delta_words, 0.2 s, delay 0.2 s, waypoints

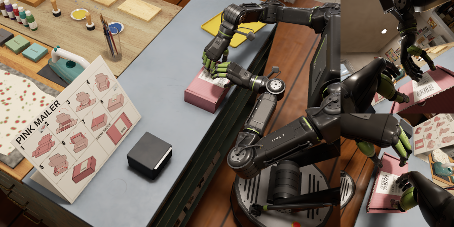R 188 999 1014, 14 98 12, -75 18 -63, 48, tips 15 21 124, 23 88 126, 3 79 128, -13 73 122, -27 75 109. L 180 963 927, -66 66 36, 57 75 -33, 58, tips 17 6 124, 21 -66 125, 4 -67 125, -13 -67 122, -27 -69 110. Base. Camera 1955, -1 79 61, 100 1 0

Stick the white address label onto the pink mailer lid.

R right 15 up 38 away 65 cw 1 close 8t501504499i498497499m501495497r500505500l500504500 L left 29 up 33 near 56 tipaway 0 close 5t497486500i500492500m500493500r500493500l500492500 B500500500
